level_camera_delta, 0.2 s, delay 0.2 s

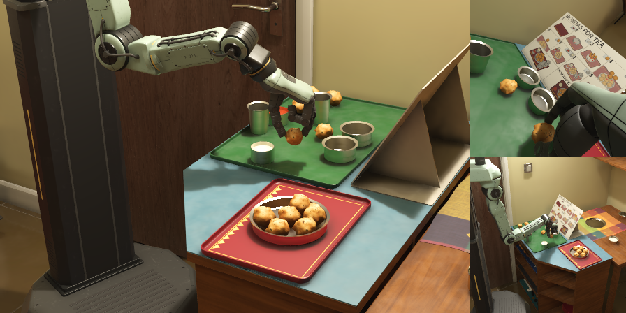R 114 770 1695, 0 100 0, 100 0 -1, 20, tips 20 28 148, 20 82 150, 8 53 82, -13 50 72. Camera 861, -2 44 90, 100 3 0

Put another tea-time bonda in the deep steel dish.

R480500404500475501485t501504500i500496499m500500500r500500500
